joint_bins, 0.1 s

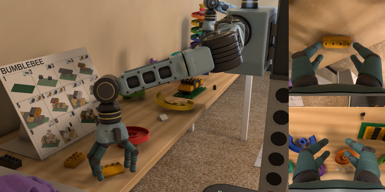R joints 129 105 -109 131 -85 109 119, 308 -393 189, 2 1 -100, 0 100 1, 40, tips 18 -28 131, 19 28 131, -19 27 131, -19 -27 131. L joints 89 104 -107 80 -93 76 -149, 259 673 22, -9 7 -99, -59 -81 0, 76, tips 19 46 131, 19 -46 131, -19 -46 131, -19 46 131. Torso joints 569. Base. Camera -175 1401 492, 41 -86 -30, -90 -43 0

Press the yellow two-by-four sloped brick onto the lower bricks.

128 128 128 128 128 128 128 90 128 128 128 128 128 128 128 128 128 128 128 128 128 128 128 128 128 128 128 137 128 118 128 128 137 128 128 137 128 128 119 128 128 128 128 128
